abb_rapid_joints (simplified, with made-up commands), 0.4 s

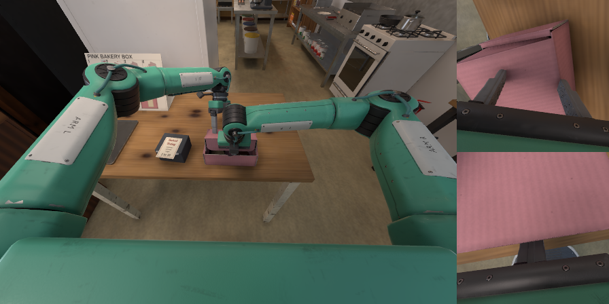R joints 88 21 -96 111 -108 85 93, 519 -14 92, 23 -2 -97, -3 -100 1, 0. L joints 95 7 -114 55 -52 97 106, 638 48 108, -50 0 -86, 77 -45 -45, 79. Torso joints 593. Base. Camera 131 1 578, 62 1 -78, 2 -100 0
T_ROB_R: MoveAbsJ [87.8,21.5,-96.4,111.5,-108.1,85.3,93.2], v10, fine, tool0;
T_ROB_R: g_MoveTo 0.0;
T_ROB_L: MoveAbsJ [95.4,7.4,-113.6,55.1,-51.6,96.9,106.0], v10, fine, tool0;
T_ROB_L: g_MoveTo 79.2;
Set_torso [592.9];
Set_base [0.0,0.0,0.0];

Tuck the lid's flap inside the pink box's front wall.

T_ROB_R: MoveAbsJ [88.1,21.6,-96.8,112.5,-110.2,85.3,94.4], v10, fine, tool0;
T_ROB_L: MoveAbsJ [97.6,10.9,-114.9,65.7,-56.8,86.5,111.0], v150, fine, tool0;
T_ROB_L: g_MoveTo 79.8;
